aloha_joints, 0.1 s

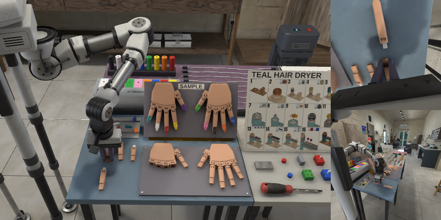R joints -5 102 102 139 -89 -74 -28, 388 -280 874, 1 0 -100, -97 26 -1, 15. Torso joints 654. Base. Camera 350 -989 1665, 26 73 -64, 95 -32 2
[-0.084, 1.777, 1.776, 2.426, -1.550, -1.290, -0.488, 0.14, 0.654, 0.000, 0.000, 0.000]

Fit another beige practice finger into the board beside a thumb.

[-0.092, 1.788, 1.747, 2.429, -1.579, -1.301, -0.481, 0.00, 0.654, 0.000, 0.000, 0.000]
